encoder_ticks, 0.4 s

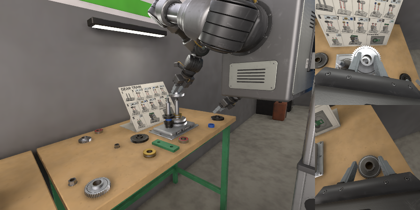R joints 49 65 -96 132 5 -67 -92, 454 -318 61, 71 0 -71, 0 -100 0, 62. L joints 116 -10 -120 116 -70 -31 30, 532 -8 231, 70 -8 -71, -11 -99 0, 36. Torso joints 784. Base. Camera -150 630 358, 79 -57 -22, -60 -80 -6
2601,2787,952,3550,2106,1284,1000,62,3368,1936,683,3368,1256,1698,2390,36,784,0,0,2048

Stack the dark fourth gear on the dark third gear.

2518,2756,961,3495,2277,1321,846,51,3298,1909,626,3338,1272,1632,2399,0,783,0,0,2048
